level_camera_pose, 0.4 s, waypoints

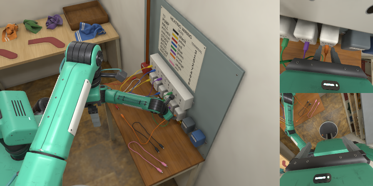R -143 576 456, 0 100 0, 16 0 -99, 110. L 197 1149 846, 55 79 26, 42 0 -91, 31. Base. Camera 2110, 0 74 67, 100 1 0
R464644364500600500516500401110 L549787461555579526542500409031 B500500500

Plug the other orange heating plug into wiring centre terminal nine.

L544784459555579526543500410031
